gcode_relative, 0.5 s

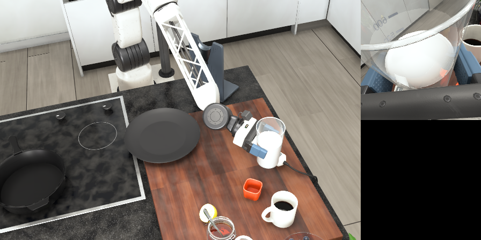R 967 337 211, 69 69 -21, 70 -71 -3, 83. Camera 1868 -101 1283, -71 12 -69, 23 97 -7

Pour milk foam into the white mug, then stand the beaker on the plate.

G91 G1 X23.1 Y25.5 Z-10.1 A12.3 B11.9 C1.3 S64.0
